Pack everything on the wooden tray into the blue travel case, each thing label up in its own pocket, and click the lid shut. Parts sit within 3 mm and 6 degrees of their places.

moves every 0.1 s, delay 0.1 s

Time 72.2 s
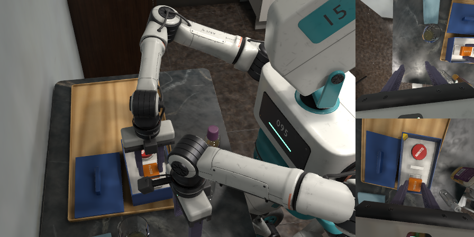C547 R480739420500600500597500524043e488667494 L504715364500600500462500592070e569635329

hold
hold
R499511501
R499521501
R500520500e498506498
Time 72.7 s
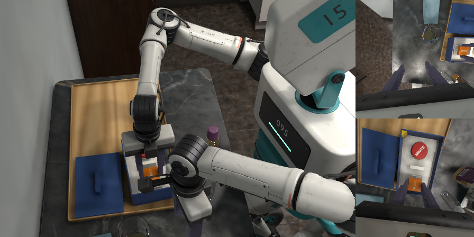C547 R480743420500600500597500524043e488669494 L504715364500600500462500592070e569635329

R500514500e499503499
R500507500e500501500
R500503500
hold
hold
R500501500500500500515
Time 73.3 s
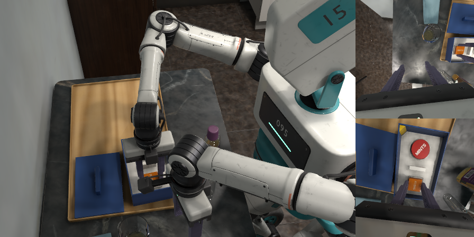C547 R480748419500600500597500524043e487671494 L504715364500600500462500592070e569635329

hold
hold
hold
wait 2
R500497500
R498488500
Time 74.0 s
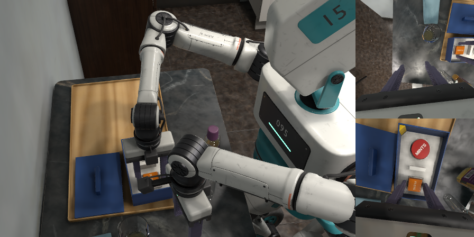C547 R480748419500600500597500524058e487671494 L504715364500600500462500592070e569635329

R492478500500501500500
R474478502500502500500
R456484503500503500500
R445492503500504500500
R442500503501504501500
